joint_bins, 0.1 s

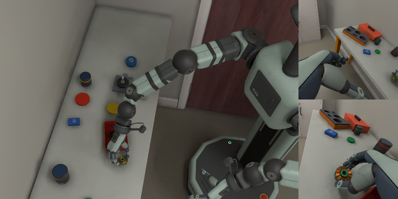R joints 101 -2 -8 46 -39 -13 21, 677 -55 899, -14 45 -88, 96 28 -1, 34, tips 13 15 104, 20 61 105, 5 62 105, -8 34 52. L joints 151 55 28 132 31 20 43, 505 192 1056, 40 -74 -54, -70 -63 34, 81, tips 13 10 103, 18 -89 104, 3 -89 105, -11 -90 102. Torso joints 737. Base. Camera 897 516 2233, -27 -49 -83, -91 41 6

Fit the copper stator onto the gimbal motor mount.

142 128 124 154 131 141 128 59 128 128 128 128 128 128 128 128 128 128 128 128 128 128 128 128 128 128 128 255 128 128 128 128 128 128 128 128 128 128 128 128 128 128 128 128
